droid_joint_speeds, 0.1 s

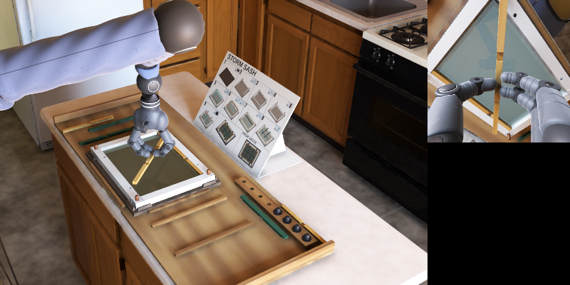R joints 109 29 -127 116 -58 5 42, 665 -130 93, -1 1 -100, -64 76 2, 4, tips 0 -15 159, 15 12 161, -15 12 161. Torso joints 837. Base. Camera -61 -1521 1150, 48 69 -54, 82 -57 1

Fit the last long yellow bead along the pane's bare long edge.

[0.05, -0.08, -0.05, 0.13, 0.05, 0.00, -0.54, 1.00, 0.000, 0.000, 0.000, 0.000, 0.000, 0.000, 0.000, 0.000, 0.000, -0.001, 0.000, 0.000, 0.00]
